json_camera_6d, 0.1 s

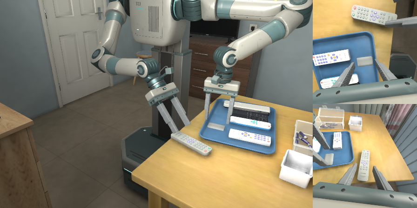R 92 83 880, 49 86 -13, -71 31 -63, 61. L 254 59 973, 0 90 44, -91 -19 38, 78. Camera 526, 0 -90 -44
{"right": {"position": [0.092, 0.083, 0.880], "rotation": [0.509, -0.397, -0.764, -0.710, 0.308, -0.633], "gripper": 0.061}, "left": {"position": [0.254, 0.059, 0.973], "rotation": [-0.425, 0.396, -0.814, -0.905, -0.190, 0.380], "gripper": 0.078}}

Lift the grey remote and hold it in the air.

{"right": {"position": [0.092, 0.086, 0.882], "rotation": [0.509, -0.397, -0.764, -0.710, 0.308, -0.633], "gripper": 0.061}, "left": {"position": [0.254, 0.060, 0.973], "rotation": [-0.425, 0.397, -0.814, -0.905, -0.191, 0.380], "gripper": 0.074}}
